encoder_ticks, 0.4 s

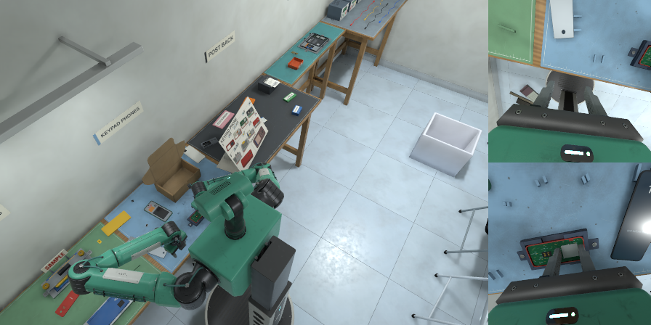R joints 33 40 -56 119 47 -99 61, 453 -177 26, 6 0 -100, 0 -100 0, 35. L joints 91 31 -114 135 -106 73 109, 352 96 119, 1 0 -100, 6 -100 0, 60. Torso joints 733. Base. Camera -298 387 1622, 38 -48 -79, -80 -59 -2
2423,2500,1409,3399,2580,924,2747,35,3086,2404,756,3579,837,2880,3288,60,733,0,0,2048

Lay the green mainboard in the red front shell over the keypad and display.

2431,2503,1416,3413,2594,907,2750,47,3086,2404,756,3579,836,2880,3289,60,733,0,0,2048
